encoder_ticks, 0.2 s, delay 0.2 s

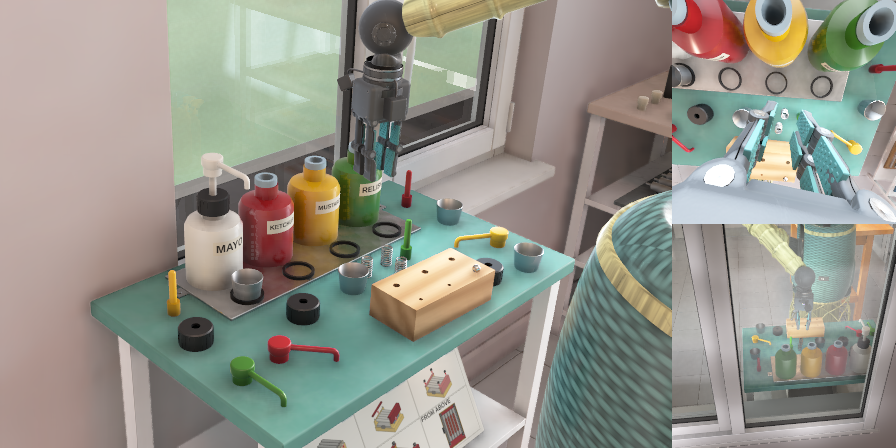R joints 138 24 42 99 -48 -66 47, 748 -97 180, 1 0 -100, 0 -100 0, 29. Torso joints 454. Camera -298 719 751, 72 -51 -46, -56 -83 5
3613,2316,2528,3172,1505,1299,2587,29,454

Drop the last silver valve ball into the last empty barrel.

3669,2373,2493,3332,1462,1353,2653,34,453
